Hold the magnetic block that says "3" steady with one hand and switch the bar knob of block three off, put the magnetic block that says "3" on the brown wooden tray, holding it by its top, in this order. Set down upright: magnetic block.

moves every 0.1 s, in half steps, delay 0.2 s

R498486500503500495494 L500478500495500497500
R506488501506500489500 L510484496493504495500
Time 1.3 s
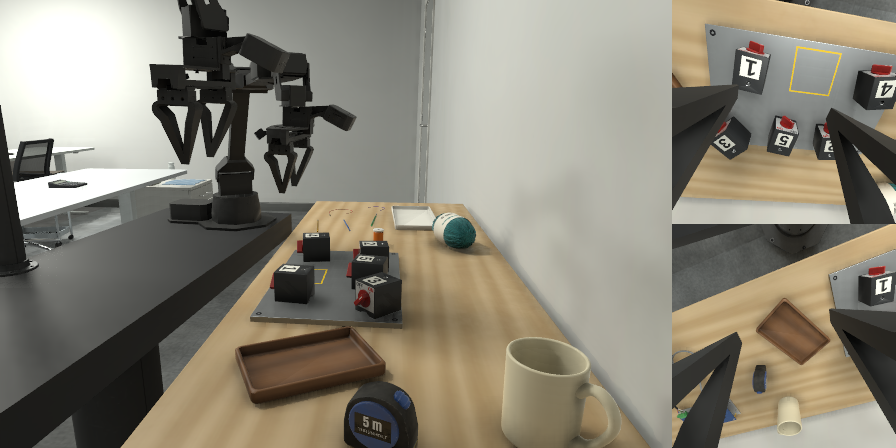C514 R458519397499600499521501598066 L478538454499600501521499598066

R517492505512500474489 L523490490493510491500
R532506513518500459500 L538498484490518485500
R548518521522498444483 L550506480487522482500
R563532529526494435500 L562514472484528478500
R578546534528490431494 L572522469482534476500
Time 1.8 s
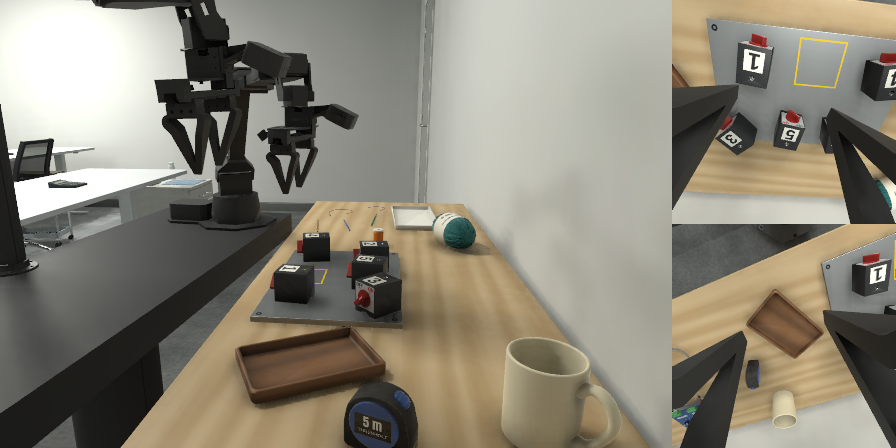C514 R462522398510599503521495598049 L481539453503600499527500596066

R586562535528486431500 L579530463482538473500
R592580534526484433494 L585536460481542471500
R592588534527480437500 L584540457479542469500
R595598536528478443494 L584544457479544469500
R593610538529474451500 L578544457479540471500
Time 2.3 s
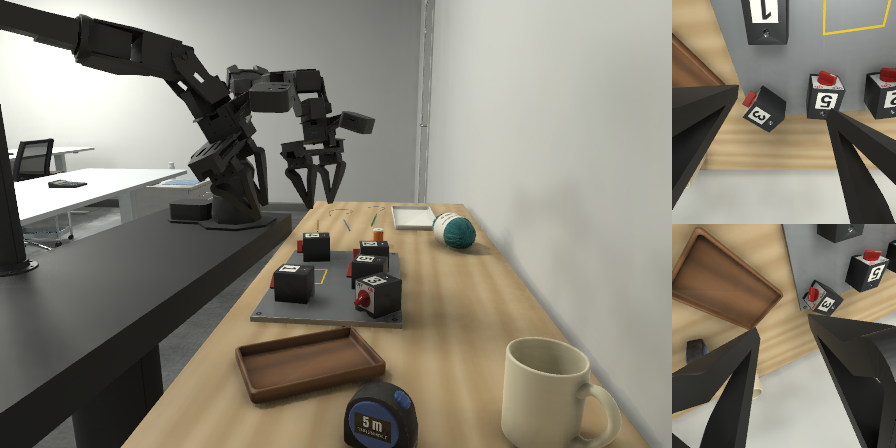C514 R478537405549585520507474596037 L495545446517597485551504586066

R587610539532472457495 L573542460480538473500
R581598538535472462500 L565536466482532476500
R577582537535474466500 L558530469485528480500
R564564533532478473500 L549522474487522484500
R550550525527482480500 L539516480488518486500
